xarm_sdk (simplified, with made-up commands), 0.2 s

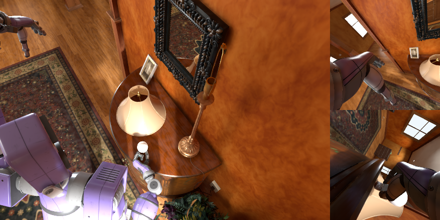R 315 -228 32, 98 5 -19, -5 100 0, 12, tips 15 28 124, 16 67 125, 6 44 67, -10 40 59. L 447 193 635, 0 0 -100, -100 0 0, 96, tips 15 12 123, 21 -106 124, 4 -106 125, -13 -107 122. Camera -82 -401 1246, 50 8 -87, 20 -98 3
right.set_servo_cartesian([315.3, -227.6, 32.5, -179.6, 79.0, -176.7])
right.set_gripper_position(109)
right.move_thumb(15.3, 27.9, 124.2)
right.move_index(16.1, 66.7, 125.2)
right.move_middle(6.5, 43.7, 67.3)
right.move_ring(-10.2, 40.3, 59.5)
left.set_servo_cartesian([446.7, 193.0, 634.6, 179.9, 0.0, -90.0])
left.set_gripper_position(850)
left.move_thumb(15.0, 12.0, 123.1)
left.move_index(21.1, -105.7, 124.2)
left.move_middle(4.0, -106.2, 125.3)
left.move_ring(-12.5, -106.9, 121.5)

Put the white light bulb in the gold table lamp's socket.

right.set_servo_cartesian([315.3, -227.6, 40.5, -179.6, 79.0, -176.7])
right.set_gripper_position(0)
right.move_thumb(16.3, 41.7, 120.2)
right.move_index(17.6, 53.9, 121.9)
right.move_middle(6.5, 43.7, 64.3)
right.move_ring(-10.2, 41.3, 56.5)
left.set_servo_cartesian([447.0, 193.0, 634.6, 179.9, 0.0, -90.0])
